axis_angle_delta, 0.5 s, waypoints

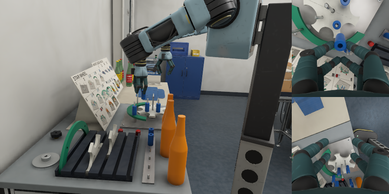R 462 -308 211, -2 -3 -100, -99 -14 3, 46, tips 18 -31 131, 19 31 131, -19 31 130, -19 -31 130. L 458 -1 151, -1 -2 -100, -74 68 -1, 18, tips 18 17 131, 19 -18 131, -19 -6 127, -19 7 128. Base. Camera -78 879 426, 47 -83 -29, -86 -50 4

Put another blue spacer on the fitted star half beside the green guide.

right position: 0.0 0.0 0.0; gripper: 4.6; thumb: 0.0 0.0 0.0; index: 0.0 0.0 0.0; middle: 0.0 0.0 0.0; ring: 0.0 0.0 0.0
left position: 1.6 -7.9 -1.0; rotation: -0.13 -0.12 -0.98 5.5; gripper: 0.3; thumb: 0.0 -0.7 -0.2; index: 0.0 1.2 -0.4; middle: 0.0 -0.1 0.0; ring: 0.0 0.1 0.0
base: 0.0 0.0 0.0
